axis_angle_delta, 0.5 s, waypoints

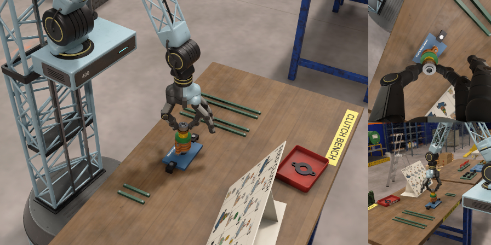R 561 1 145, 1 1 -100, 78 63 2, 28, tips 0 -28 176, 30 98 175, 0 24 178, -30 95 176. Base. Camera 1298 -1072 1256, -43 63 -65, 82 58 1

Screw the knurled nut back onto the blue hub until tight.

position: 0.1 -0.1 0.1; rotation: 0.00 0.00 -1.00 57.4; gripper: 1.3; thumb: 0.0 1.2 -0.4; index: 0.0 -0.4 0.2; middle: 0.0 -1.6 -0.6; ring: 0.0 0.0 0.0
base: 0.0 0.0 0.0
